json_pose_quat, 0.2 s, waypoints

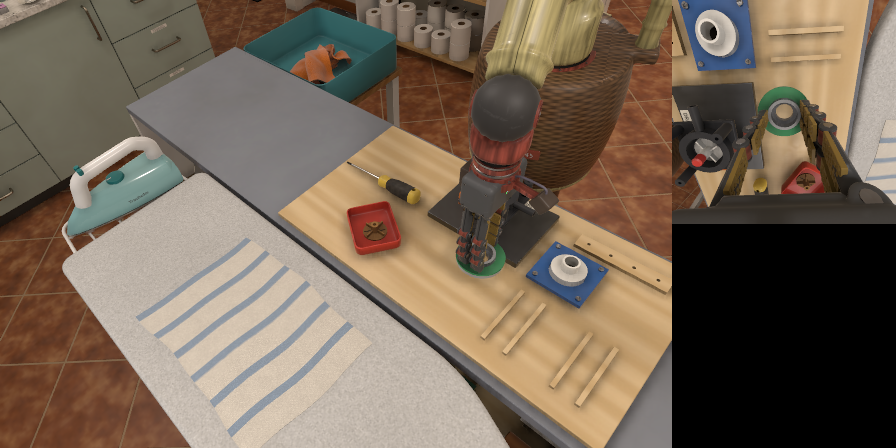R 668 -19 95, 0 1 -100, 93 -36 0, 47. Camera 1192 33 747, -56 -35 -75, -41 90 -12
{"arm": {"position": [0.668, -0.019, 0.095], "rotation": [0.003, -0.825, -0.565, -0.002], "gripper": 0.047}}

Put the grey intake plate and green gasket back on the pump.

{"arm": {"position": [0.629, -0.020, 0.155], "rotation": [0.003, -0.826, -0.563, 0.003], "gripper": 0.043}}
